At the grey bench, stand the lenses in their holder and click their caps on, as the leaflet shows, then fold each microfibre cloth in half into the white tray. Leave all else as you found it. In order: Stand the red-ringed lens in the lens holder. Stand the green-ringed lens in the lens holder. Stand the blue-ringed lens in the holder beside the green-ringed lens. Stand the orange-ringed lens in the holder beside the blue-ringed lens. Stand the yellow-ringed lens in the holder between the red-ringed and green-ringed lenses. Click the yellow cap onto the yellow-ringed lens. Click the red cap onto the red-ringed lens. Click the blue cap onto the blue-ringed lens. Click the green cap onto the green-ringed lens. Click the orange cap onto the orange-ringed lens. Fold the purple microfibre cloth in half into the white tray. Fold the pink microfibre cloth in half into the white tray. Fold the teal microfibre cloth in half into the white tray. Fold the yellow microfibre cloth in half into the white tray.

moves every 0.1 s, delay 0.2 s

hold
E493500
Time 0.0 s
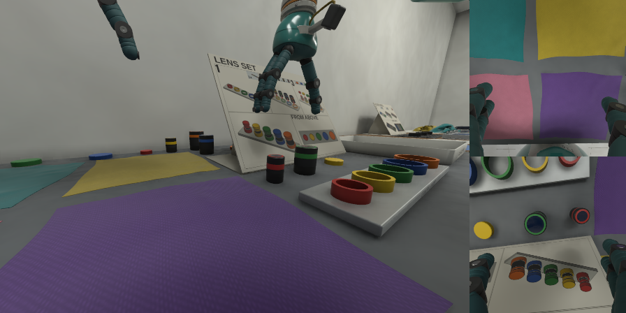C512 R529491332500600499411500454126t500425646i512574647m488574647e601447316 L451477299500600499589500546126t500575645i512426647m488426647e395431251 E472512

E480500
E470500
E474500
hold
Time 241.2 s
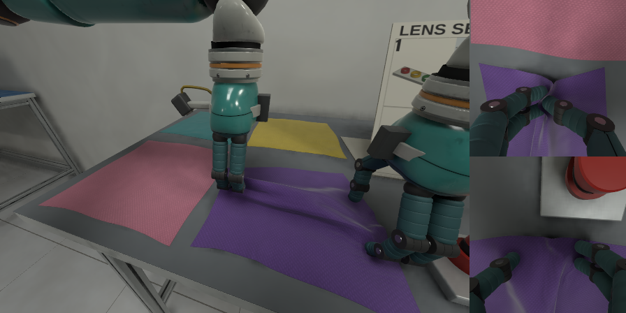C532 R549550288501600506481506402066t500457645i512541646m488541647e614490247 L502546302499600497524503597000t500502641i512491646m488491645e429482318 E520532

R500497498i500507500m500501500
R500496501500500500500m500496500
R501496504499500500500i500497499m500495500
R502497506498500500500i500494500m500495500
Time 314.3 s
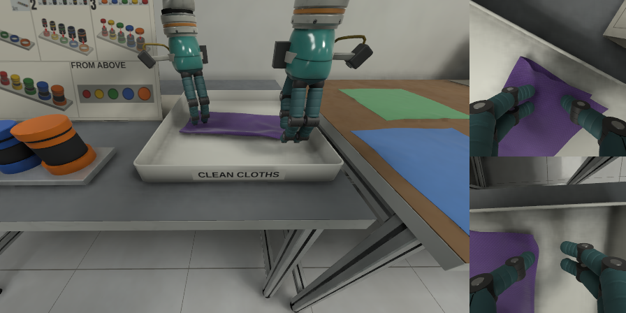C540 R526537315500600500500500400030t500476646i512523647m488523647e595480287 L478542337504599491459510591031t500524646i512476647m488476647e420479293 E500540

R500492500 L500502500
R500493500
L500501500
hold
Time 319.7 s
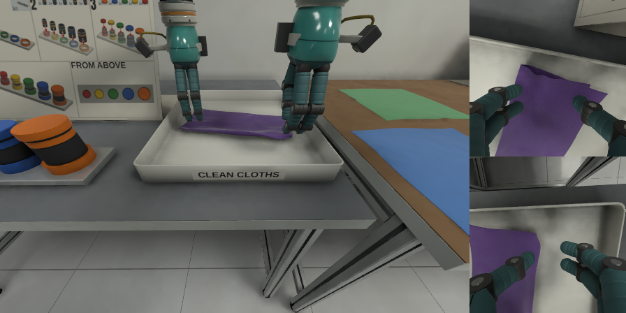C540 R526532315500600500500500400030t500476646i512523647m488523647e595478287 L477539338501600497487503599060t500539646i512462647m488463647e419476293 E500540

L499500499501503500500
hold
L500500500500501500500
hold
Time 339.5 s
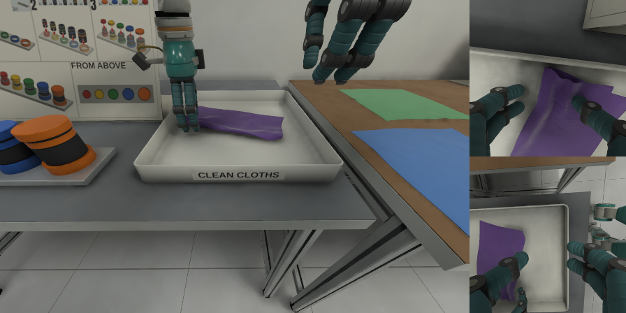C540 R526507302500600500500500400046t500468646i512531647m488531647e598463288 L476543335500600500493500600057t500538646i512464647m488464647e415478291 E500540

L500492500t500516500i500483500m500483500
L500491501t500521500i500476500m500476500
L501494501499499500500t500526500i500475500m500475500
L501496501499497500500t500523500i500480500m500480500
L501498500499496500500i500488499m500487499
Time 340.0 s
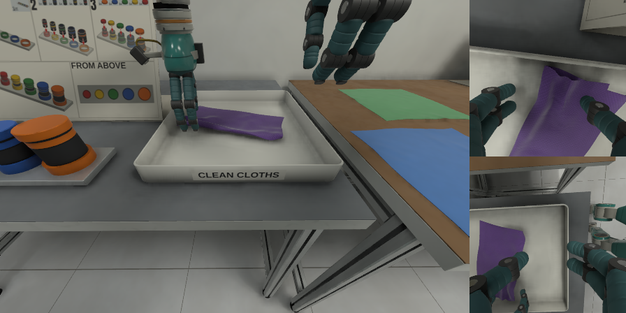C540 R526507302500600500500500400046t500468646i512531647m488531647e598463288 L476540335501600500493500600093t500555646i512445648m488445648e415477291 E500540

L500499500499496500500i500492499m500492499
L500500501499496500500t500502499
L501500501499496500500
L501500500499496500500
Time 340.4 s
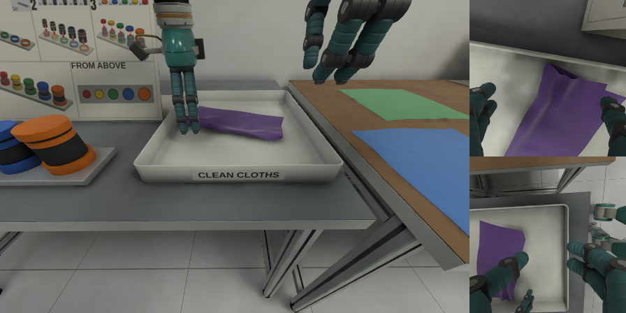C540 R526507302500600500500500400046t500468646i512531647m488531647e598463288 L476539335501600499488501599126t500574646i512429647m488428647e416476292 E500540

L500499501499496500500
L500500501499496500500
L501500501499496499500
L501500501499496499500
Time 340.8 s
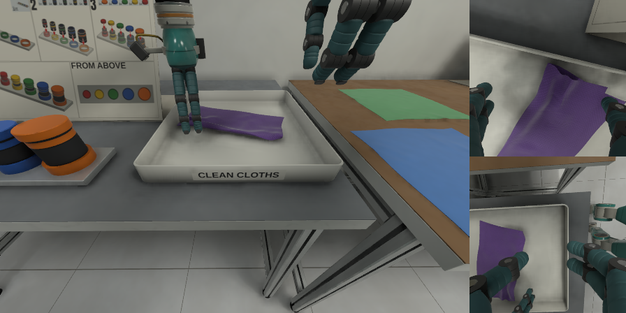C540 R526507302500600500500500400046t500468646i512531647m488531647e598463288 L476539335501600497481503598126t500575645i512426646m488426647e417477292 E500540

L500500501499496500500
L500500500499496500500
L501500500499496500500
L501501500499496500500
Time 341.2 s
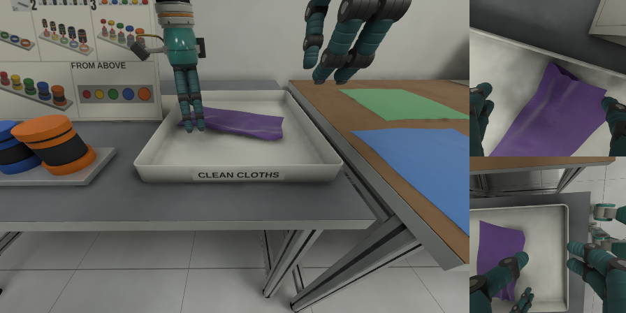C540 R526507302500600500500500400046t500468646i512531647m488531647e598463288 L477539336501600496475505597126t500575645i512426647m488426647e417477292 E500540

L501500501499496500500
L500500501499496499500
L500500501499496499500
L500501500499496500500
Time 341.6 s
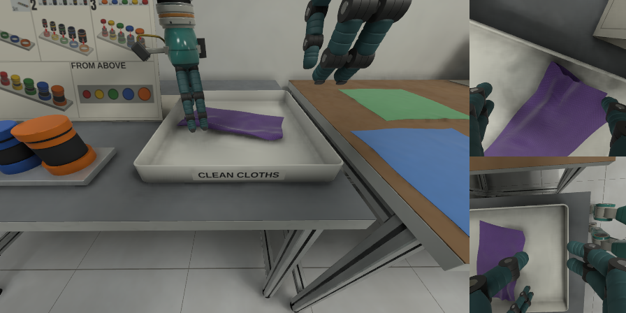C540 R526507302500600500500500400046t500468646i512531647m488531647e598463288 L477539336502600494469506595126t500575645i512426647m488426647e418477292 E500540

L501502500499497500500
L501503501
L500503501
L500504500
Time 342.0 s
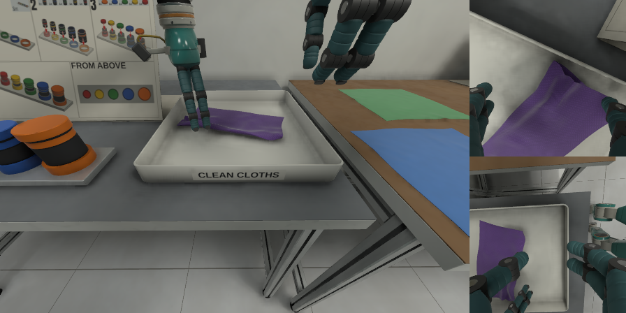C540 R526507302500600500500500400046t500468646i512531647m488531647e598463288 L477539336503600493464508593126t500575645i512426647m488426647e418477292 E500540

hold
hold
hold
L499501500
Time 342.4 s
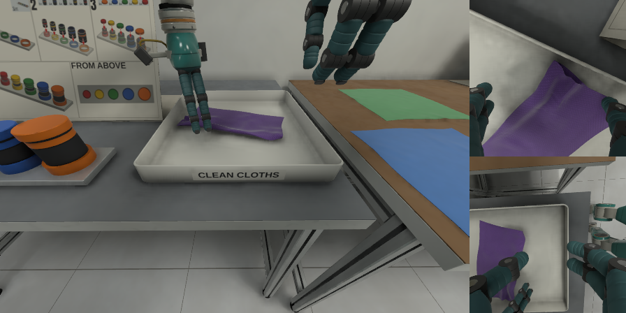C540 R526507302500600500500500400046t500468646i512531647m488531647e598463288 L478541336503600493464508593126t500575645i512426647m488426647e419478292 E500540

L499503500
L499504500
L500503499
L500502499
hold
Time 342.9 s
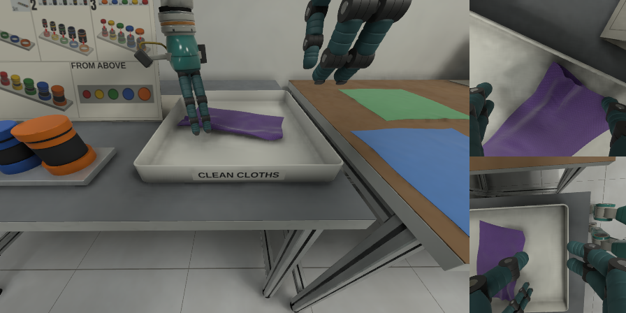C540 R526507302500600500500500400046t500468646i512531647m488531647e598463288 L477542336503600493464508593126t500575645i512426647m488426647e418479292 E500540

hold
hold
L500501500
L500502500
L500503500
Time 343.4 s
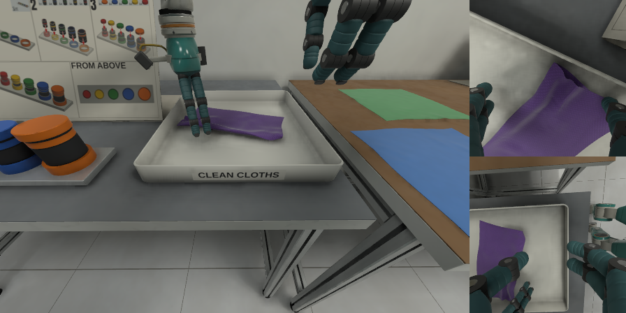C540 R526507302500600500500500400046t500468646i512531647m488531647e598463288 L477542336503600493464508593126t500575645i512426647m488426647e418479292 E500540

L500503500
L500503500
L500503500
hold
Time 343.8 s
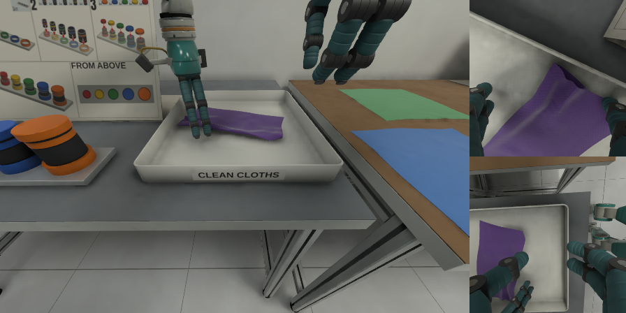C540 R526507302500600500500500400046t500468646i512531647m488531647e598463288 L477544336503600493464508593126t500575645i512426647m488426647e418479292 E500540

hold
L500502502
L500502504t500499501
L500501504
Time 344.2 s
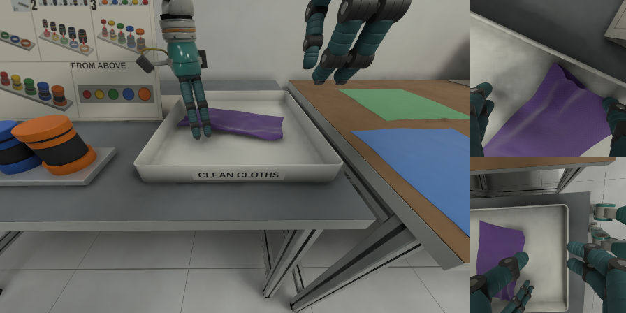C540 R526507303500600500499500400046t500468646i512531647m488531647e598462288 L477543337503600494465507593126t500576645i512426647m488426647e418479294 E500540

L500501504
L500502504
L500502504
L500502504
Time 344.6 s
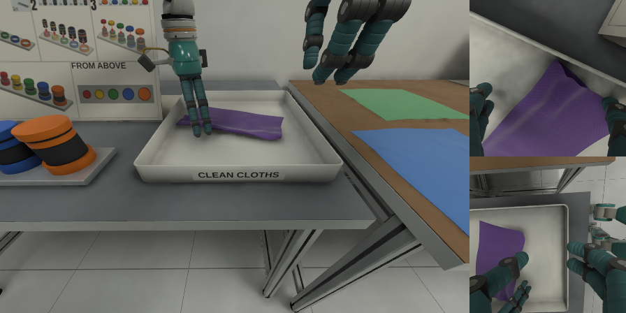C540 R526507303500600500499500400046t500468646i512531647m488531647e598462288 L477543339503600494465507593126t500575645i512426647m488426647e419478294 E500540

L501502504
L500502504
L500502503
L500502503
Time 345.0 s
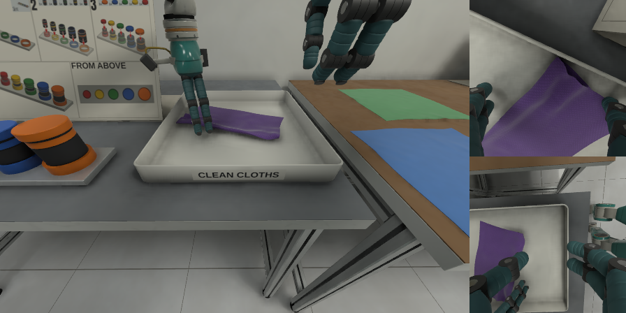C540 R526506303500600500499500400046t500468646i512531647m488531647e598462288 L478543341503600494465507593126t500575645i512426647m488426647e421478294 E500540

L500502504
L500502504
L501502504t500499500
L501502504
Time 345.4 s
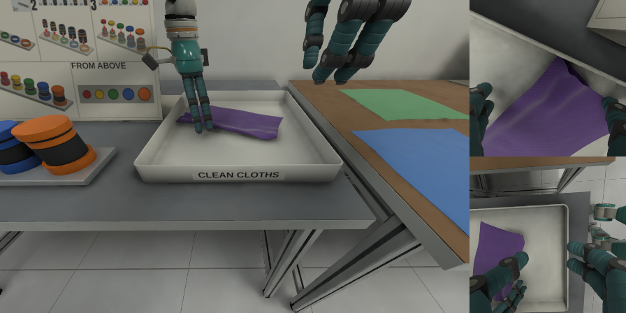C540 R526506303500600500499500400046t500468646i512531647m488531647e598462288 L477543343503600494465507593126t500575646i512426647m488426647e422478295 E500540

L500502503
L500501502t500499501
Lt500499501
hold
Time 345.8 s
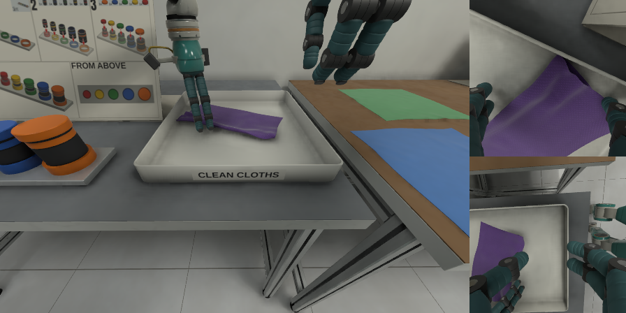C540 R526506303500600500499500400046t500468646i512531647m488531647e598462288 L478543344503600494465507593126t500575645i512426647m488426647e423478295 E500540

hold
L500500500t500499500
L500498500
L500496500
L500495500
L499497502t500501500
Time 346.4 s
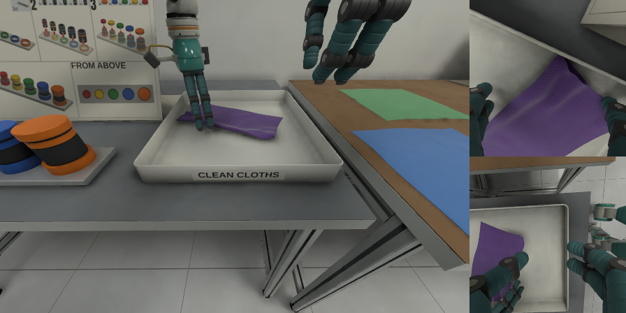C540 R526507302500600500500500400046t500468646i512531647m488531647e598463288 L478543343503600493464507593126t500574646i512426647m488426647e424478294 E500540

L499499503
L500500504
L500501504
L499502503
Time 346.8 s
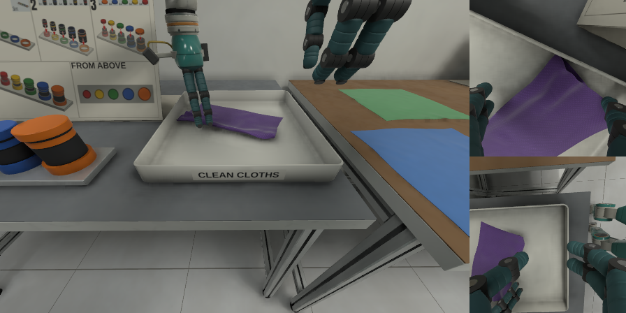C540 R526507302500600500500500400046t500468646i512531647m488531647e598463288 L477542344503600493464508593126t500575646i512426647m488426647e424478294 E500540

L500503501
L500503500
L500503500
L500503500
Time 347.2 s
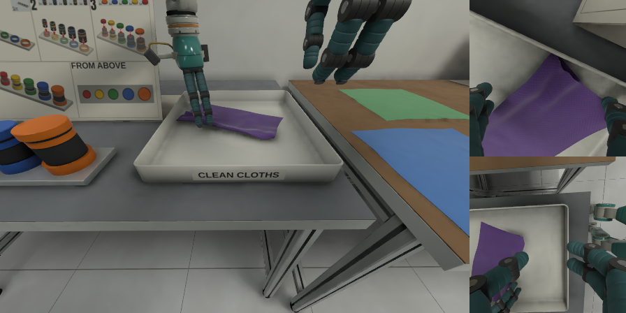C540 R526507302500600500500500400046t500468646i512531647m488531647e598463288 L477543345503600493464508593126t500575646i512426647m488426647e425478294 E500540

L500504500
hold
hold
L500501501
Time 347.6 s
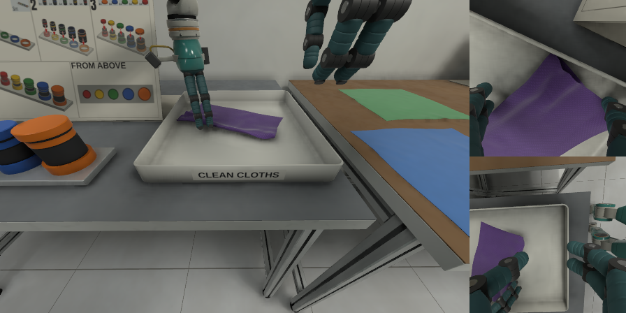C540 R526507302500600500500500400046t500468646i512531647m488531647e598463288 L477544345503600493464507593126t500575646i512426647m488426647e425478294 E500540

L500501503
L500501504t500500499
L500501504
L501501504
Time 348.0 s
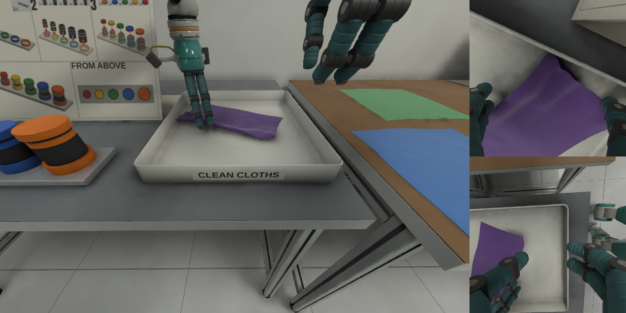C540 R526506303500600500499500400046t500468646i512531647m488531647e598462288 L477543347503600493465507593126t500575646i512426647m488426647e426477296 E500540

L501501503
L501501503
L500500504
L500500504t500500501
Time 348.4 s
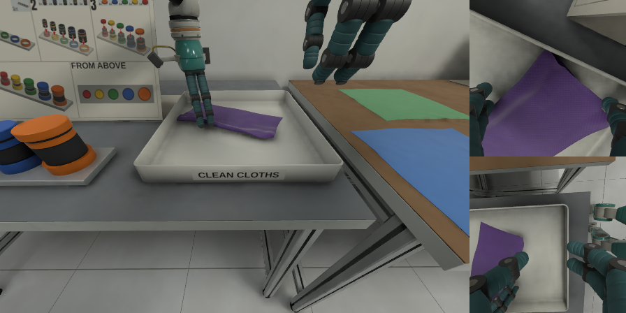C540 R526507302500600500500500400046t500468646i512531647m488531647e598463288 L477544347503600493464507593126t500575645i512426647m488426647e428478294 E500540

L501501503
L501501502
L500501501
hold
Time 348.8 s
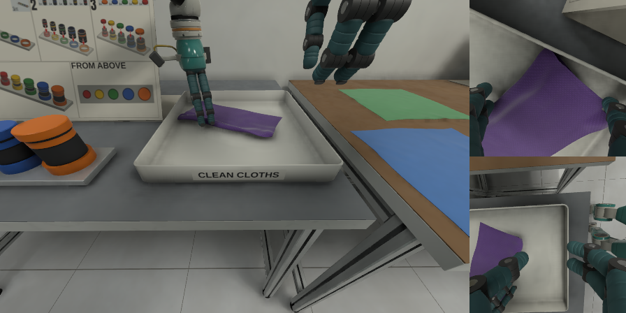C540 R526507302500600500500500400046t500468646i512531647m488531647e598463288 L478544349503600493464507593126t500576645i512426647m488426647e429478295 E500540

Lt500499500
R500501502 L500500500
R500503507501502500500 L500498500
R499506514502503500500 L500494499
R497509521503505499500 L500492498
R496512527503507499500 L500493497
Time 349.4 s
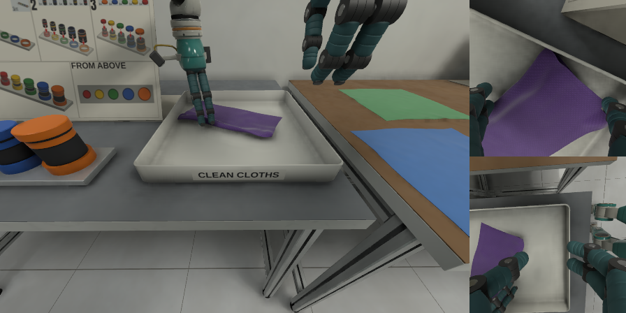C540 R526508304500600501499501400046t500468646i512531647m488531647e598463288 L478544349503600493464507593126t500575645i512426647m488426647e430478295 E500540

R496513530504508500500 L501494496
R497513530504508500500 L502495494
R497513530504507499500 L503497493
R497513530505507499500 L503499492
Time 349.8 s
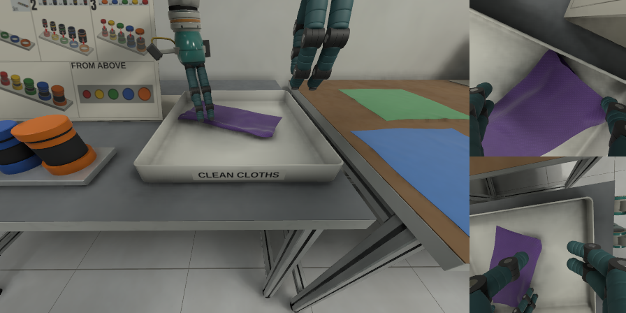C540 R525513315501600505489505401046t500468646i512531647m488531647e594466289 L478540348503600493464508593126t500575646i512426647m488426647e428476295 E500540

R497513530505508499500 L503499491
R497513530505508499500 L504499491
R496513530505508500500 L504499491
R497513528504507500500 L504499491
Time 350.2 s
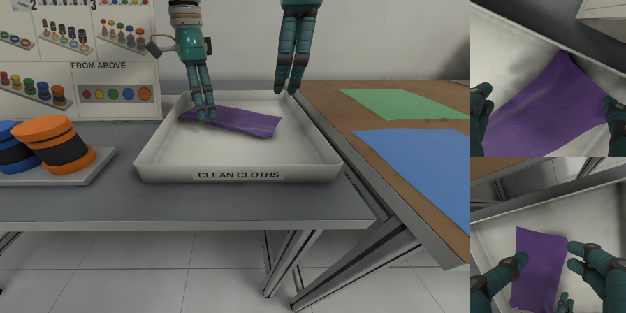C540 R523519328503599510477511403046t500468646i512531647m488531647e589468292 L479539344503600493464508593126t500575646i512426647m488426647e426476294 E500540

R498514522503506499500 L504500491
R498514516503504499500 L503500491
R498515509502502500500 L503500492
R500516503 L503501493
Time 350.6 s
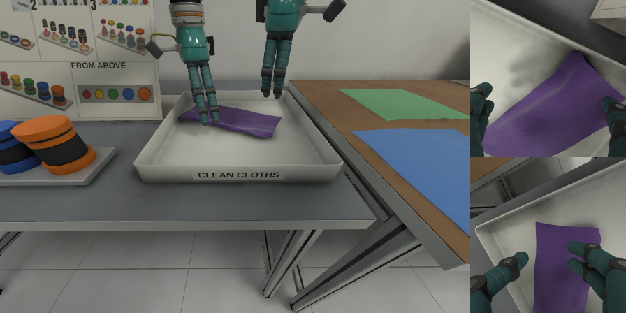C540 R522525340506599515467516407046t500468646i512531647m488531647e583471293 L481539340503600493464508593126t500575646i512426647m488426647e424477294 E500540

R500516501 L503502494
R500516500 L502503495
R500517499 L501504497
R500517500 L500505499
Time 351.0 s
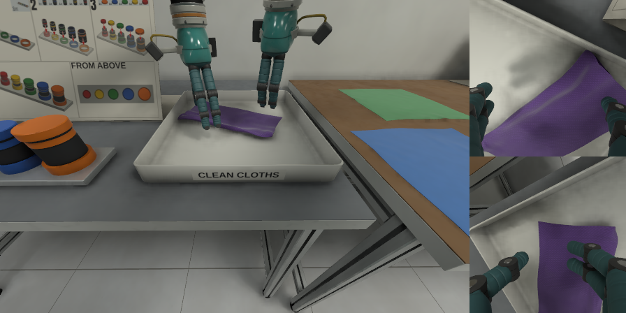C540 R522532343506599516465517408046t500468646i512531647m488531647e581475293 L483539337503600493464508593126t500575646i512426647m488426647e423477293 E500540

R500516500 L501505500
R500514500 L501505500
R500507500
Re501497500
